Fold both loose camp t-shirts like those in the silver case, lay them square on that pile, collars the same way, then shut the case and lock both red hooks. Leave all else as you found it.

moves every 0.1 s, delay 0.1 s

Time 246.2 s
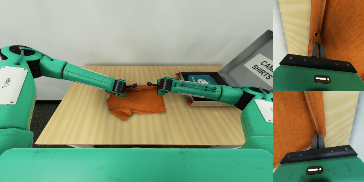C550 R544637376501580560500440580003e629579309 L478635370501580560499560420004e397545327 E500550

hold
hold
hold
R499499494 L499499496
R499499488 L499499492
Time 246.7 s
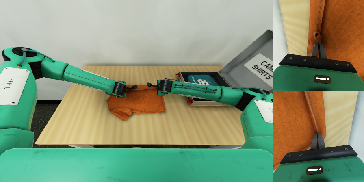C550 R544637376501579561501439579003e630580308 L478636370500579562499562421004e397546327 E500550

R500498485 L499499491
R500498487 L499499491
R500499492
hold
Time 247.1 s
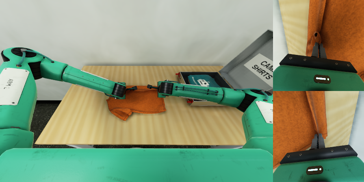C550 R544637371500579561501439579003e631580307 L478636367500579562499562421004e396547327 E500550

hold
L500499499
hold
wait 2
R499499499501500500517 L500499499500500499516
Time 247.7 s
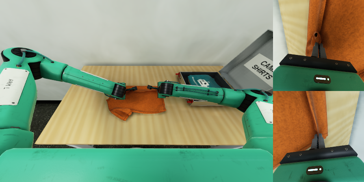C550 R544637370501579561501439579003e631580306 L478636366500579561499561421004e396547327 E500550

hold
hold
hold
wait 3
R500492492497500500503 L499492493498499501503
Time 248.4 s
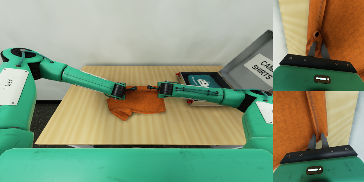C550 R544637370501578562501438578019e631581306 L478636366501579561499561421020e396547327 E500550

R500484485495500500507 L500484485496499501506
R500477479492500500500 L500477479493500500500e497479496
R500475475488500500503 L500475477489500500503
R501473474484500500500 L499475477484500500500
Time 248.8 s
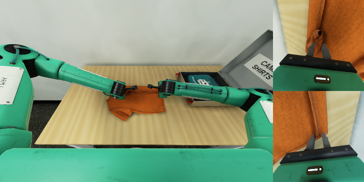C550 R544632365500583556500444583026e633577306 L478630361500582557500557418026e395542325 E500550

R502475475481500500500e501479505 L499477478481500500500
R502479478481501501500 L499480481481500500500
R502483482483501501500 L499485485483500500500
R501491489490500500500 L500491491490500500500
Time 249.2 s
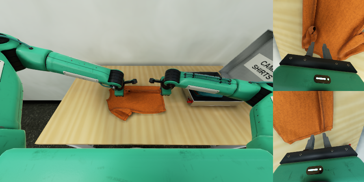C550 R546622355500594534501466594029e634570307 L477621352500594535499535406029e392532323 E500550

R500496496496500500503 L500496496496500500503
hold
hold
hold
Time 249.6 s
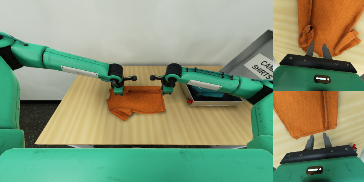C550 R546620352500597525501475597032e634568308 L477618350500597526499526403029e392531322 E500550

hold
hold
hold
R500501492499500500500 L501502490499500500500
R499503484496500500500 L503505479496500500500
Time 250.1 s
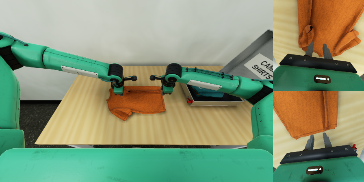C550 R546620352500597525501475597032e634568308 L477618350500597526499526403032e392531322 E500550

R499506477494500500500 L505507467494500500500
R499507473493500500500 L505508460492500500500e506505504
R499508470492500500500 L506509457492500500500e507504505
R498508470491500500500 L506510456491500500500e507506505
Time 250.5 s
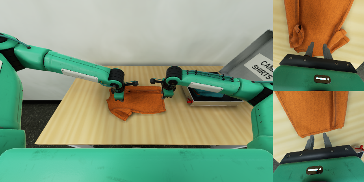C550 R546622344500598518501482598032e635570307 L479622338500598518499518402032e393533323 E500550

R498508469491500500500 L506510456491500500500e506509505
R499508471492500500500 L506509458492500500500e507510506
R499506475493500500500 L505508465493500500500e507509506
R499504481494500500500 L504506473494500500500e505507505
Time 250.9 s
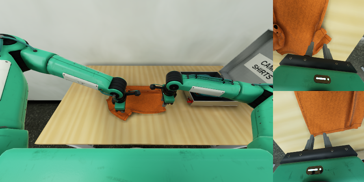C550 R545626331500600506501494600032e635572305 L482626320500600506499506400032e396536325 E500550

R499502490 L502503484
hold
R500500498
hold
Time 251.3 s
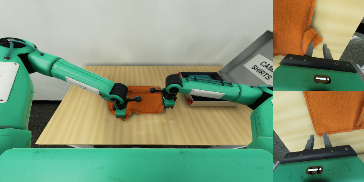C550 R545628326500600500501500600032e635573305 L483628313500600501499501400032e398538327 E500550

R500500499 L499500500
R500506499 L499506499
R500513498 L499513498
R500518497 L500519497
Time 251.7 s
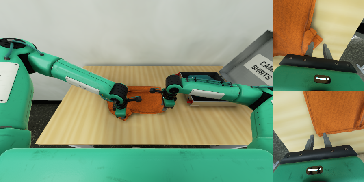C550 R545629326500600500501500600032e636574305 L483629313500600500499500400032e398539327 E500550

R500520498 L500521497500500499500
R500520498 L499519498
R501516498 L498515498
R500509498 L499509498500500500500
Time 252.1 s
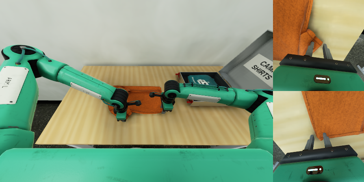C550 R545638326500600500501500600032e635578303 L483638312500600500499500400032e399545328 E500550

hold
hold
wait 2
R500500499 L500500499
R500501499 L500501499
